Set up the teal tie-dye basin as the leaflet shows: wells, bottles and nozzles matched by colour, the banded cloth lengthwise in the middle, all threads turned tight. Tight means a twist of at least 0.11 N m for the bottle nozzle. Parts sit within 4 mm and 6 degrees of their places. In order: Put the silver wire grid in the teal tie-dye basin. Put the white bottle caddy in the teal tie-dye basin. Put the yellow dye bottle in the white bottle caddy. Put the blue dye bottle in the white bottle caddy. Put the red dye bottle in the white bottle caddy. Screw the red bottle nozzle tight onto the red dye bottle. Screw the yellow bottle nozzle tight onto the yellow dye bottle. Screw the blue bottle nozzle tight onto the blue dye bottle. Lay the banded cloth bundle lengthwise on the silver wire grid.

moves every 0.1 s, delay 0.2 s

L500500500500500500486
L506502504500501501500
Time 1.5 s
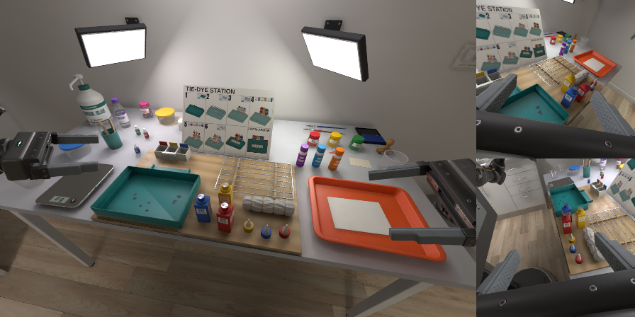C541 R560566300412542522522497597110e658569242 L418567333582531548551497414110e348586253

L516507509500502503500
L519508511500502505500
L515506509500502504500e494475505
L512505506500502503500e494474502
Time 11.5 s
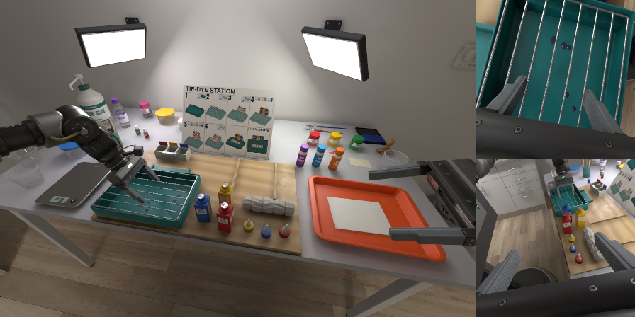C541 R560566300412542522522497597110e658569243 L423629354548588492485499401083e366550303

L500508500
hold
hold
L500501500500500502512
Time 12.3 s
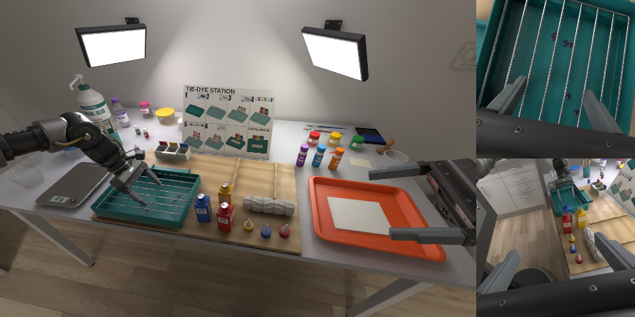C541 R560566300412542522522497597110e658569243 L423632354549587492485500401090e366553304

hold
L499492500
L500485501500499500500
L501483510500495501500
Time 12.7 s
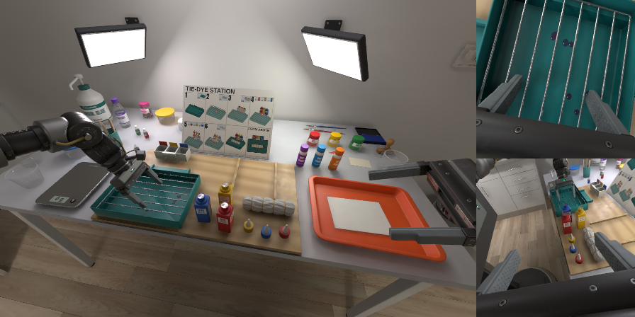C541 R560566300412542522522497597110e658569243 L423632354548587492485499401095e367552304

L501486520500489503500
L501487529499478506500
L501488534499468507477
L501488536500463506500
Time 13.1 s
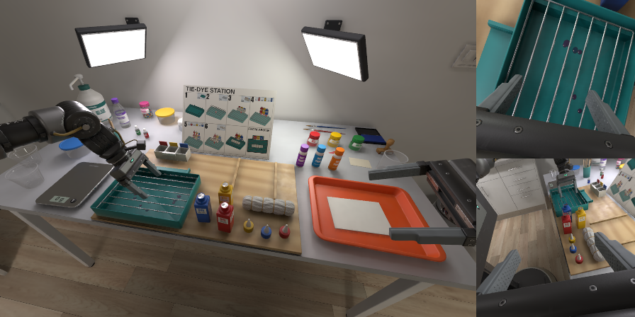C541 R560566300412542522522497597110e658569243 L423625360546589498497499400095e367550305

L500488537501462505500
L500487538502461503500
L500488537503461501500e512495510
L500488537505461499500e512497510
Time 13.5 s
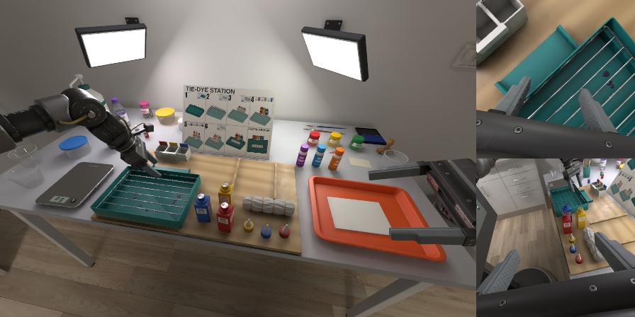C541 R560566300412542522522497597110e658569243 L423620376533592519550500413072e371548308

L500488537506462498500e514497511
L500490538508462496500
L500492536508465495500
L500497530506477496500
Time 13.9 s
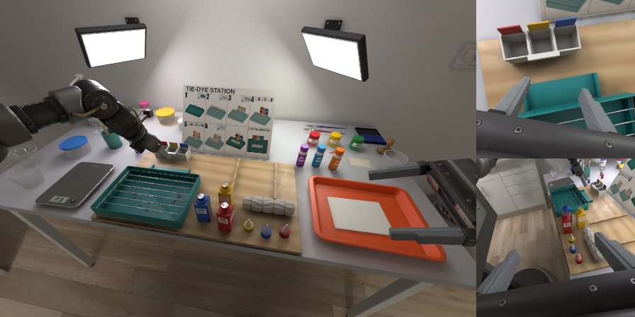C541 R560566300412542522522496597110e658569243 L423615392518590540589503455072e377546313

L501502522504489498500
L500502512
hold
hold
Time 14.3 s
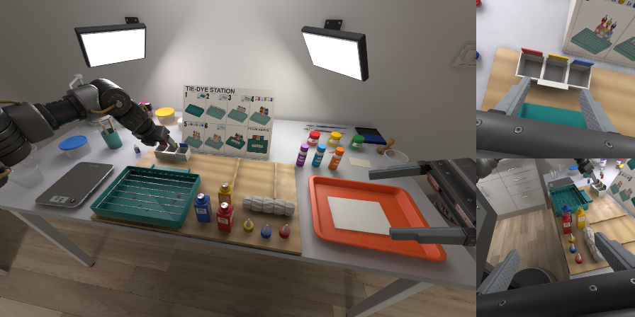C541 R560566300412542522522497597110e658569243 L423614403509586551599500483072e383548318

hold
L502512506500499500500
L503524514
L504531518
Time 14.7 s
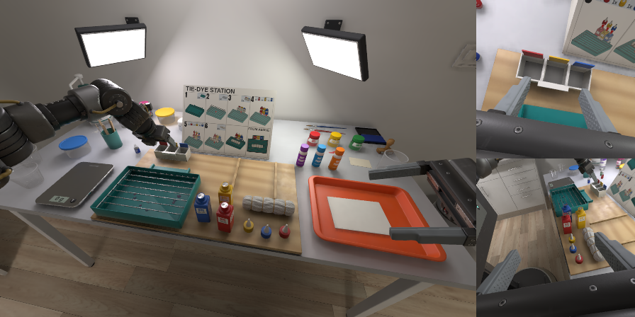C541 R560566300412542522522497597110e658569243 L423614404508585551599500484072e383548318

L503530518500499499500
L503524513
L502515508
L501508505
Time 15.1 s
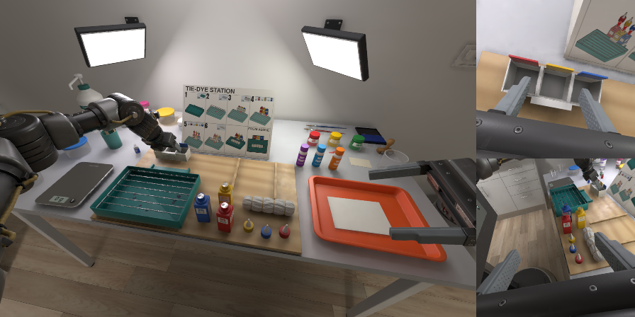C541 R560566300412542522522497597110e658569243 L424627411508586551599499485072e390555322

L501504503
L500502501
hold
L499500500500500500468
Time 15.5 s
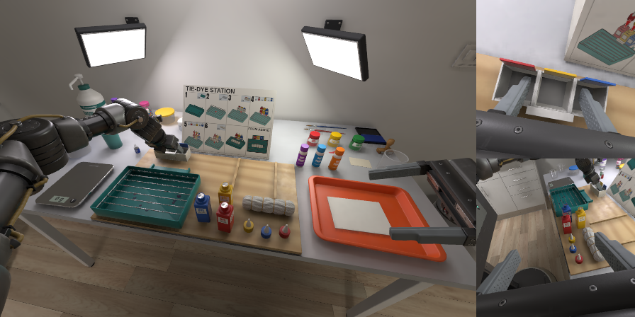C541 R560566300412542522522497597110e658569243 L425630413508586551599499485072e393558324

hold
L500500500
hold
hold
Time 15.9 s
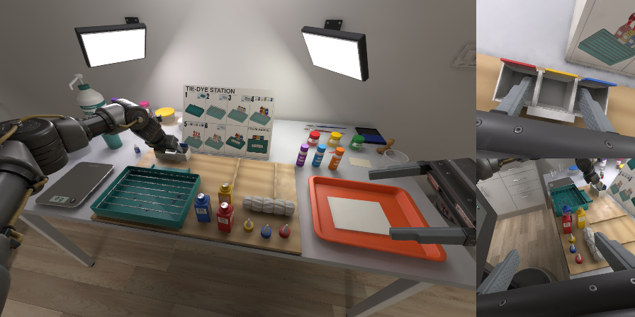C541 R560566300412542522522497597110e658569243 L425630413508586551599499485062e393558324

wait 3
L500494500
L500488499
L501484495
L501484489
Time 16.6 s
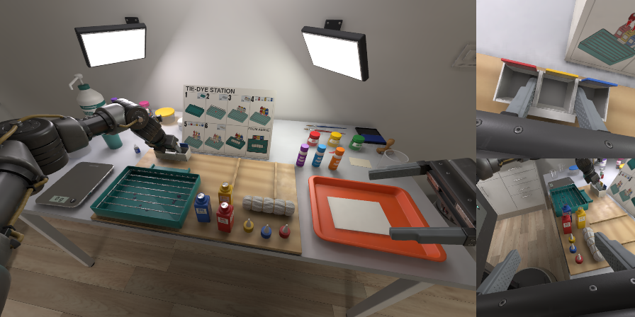C541 R560566300412542522522497597110e658569243 L425630413508586551599499485054e393557324

L501488480
L501493471500501500500
L503498462
L503500458
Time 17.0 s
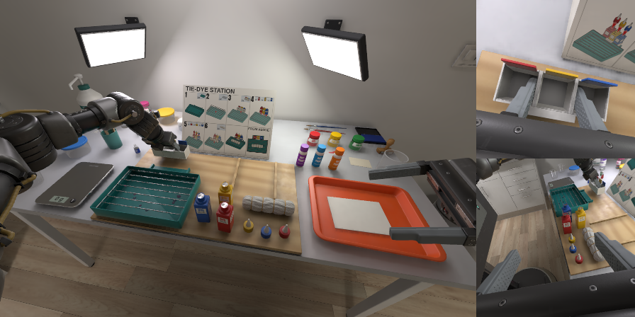C541 R560566300412542522522497597110e658569243 L425624408508586551599500486054e388554321

L503502462
L502503470e485498490
L501503484
L501501494
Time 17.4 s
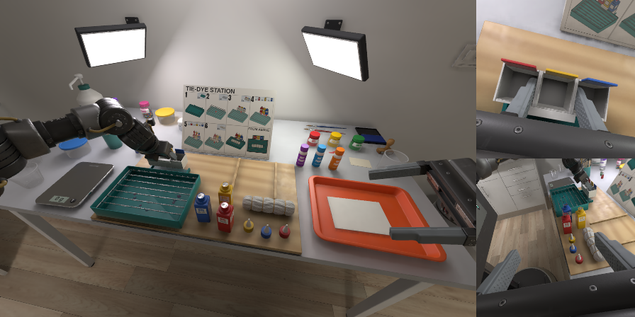C541 R560566300412542522522497597110e658569243 L427623392508585551599500485054e378554314

hold
hold
L500502498
L499504495
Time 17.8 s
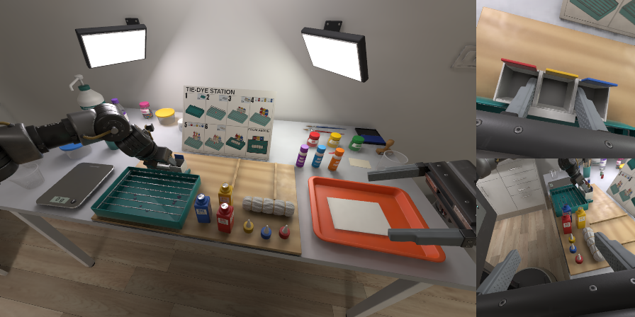C541 R560567300412542522522497597110e658569242 L427625387508586551599499485054e376554313

L499507496
L499508498
L500508499
L500506500
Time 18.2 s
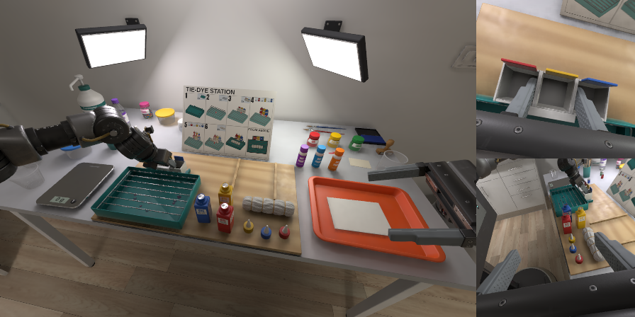C541 R560567300412542522522497597110e658569242 L427627386508586551599499485054e375556312

L500504500
L500503500
hold
hold
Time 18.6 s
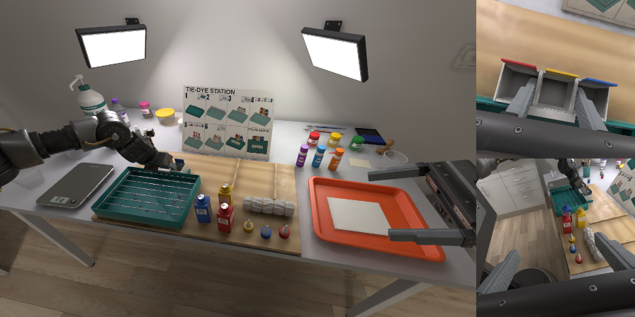C541 R560567300412542522522497597110e658569242 L427630386508586551599499485054e375557312

hold
L500500500500500500514
hold
hold
hold
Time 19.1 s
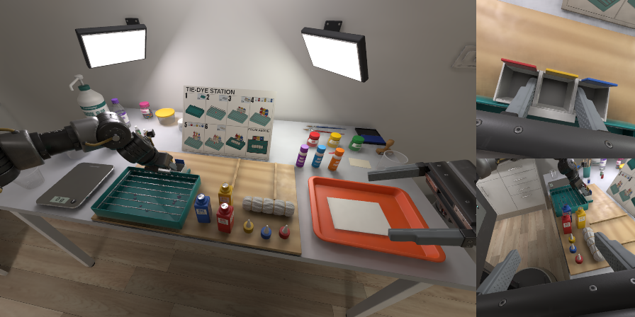C541 R560567300412542522522497597110e658569242 L427630386508586551599499485060e375557312

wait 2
L499490494
L499481488
L502477487
L507479488
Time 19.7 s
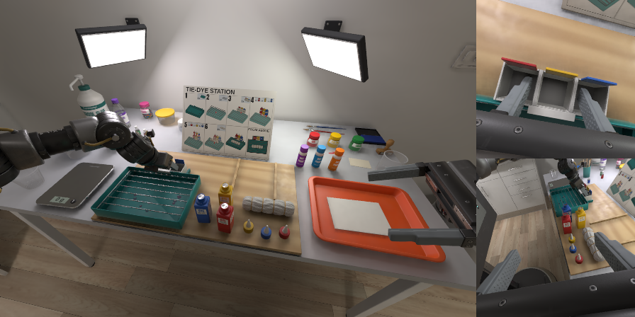C541 R560567300412542522522497597110e658569242 L427629385508586551599499485068e375557311

L515481487500501501500
L524483483500502501478
L532483477
L538485473499501500500e521479514
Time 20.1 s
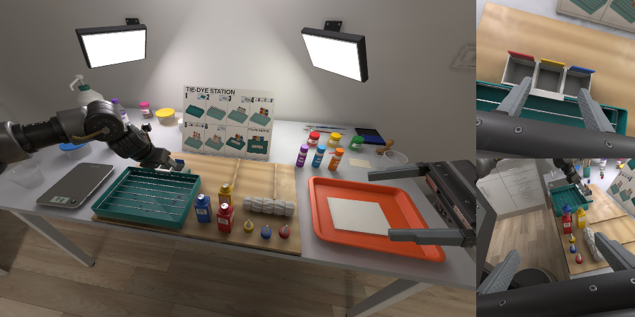C541 R560567300412542522522497597110e658569242 L430620379508585551599500484068e374552311

L542486471499502500500e530465516
L544487470499502500500e535457515
L545487469499502500500e542458515
L544488468499502501500e548458513
